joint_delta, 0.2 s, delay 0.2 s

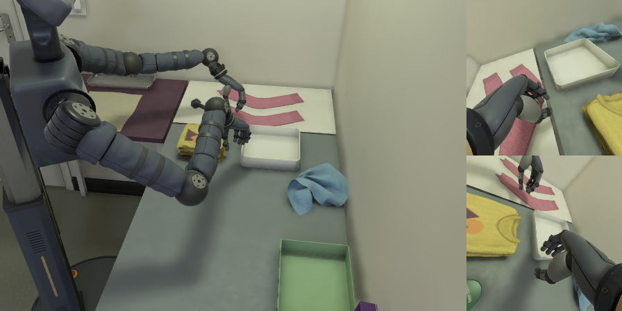R joints 52 21 -60 95 37 -72 29, 571 -6 117, -1 -1 -100, 85 52 -1, 40, tips 15 19 124, 21 74 126, 4 75 125, -13 75 122, -27 76 110. L joints 54 33 -43 53 82 -62 -16, 679 249 91, -18 -33 -93, -92 40 4, 15, tips 15 -32 124, 21 -62 125, 4 -62 125, -13 -63 121, -28 -65 109. Torso joints 737. Base. Camera 88 -1203 1042, 30 74 -60, 93 -37 1

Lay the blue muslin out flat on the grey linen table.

R497506500524494489511501t500500500i500500500m500501500r500500500l500500500 L488518502540498501520499t500500500i500500501m500500500r500501500l500500500 B524500502
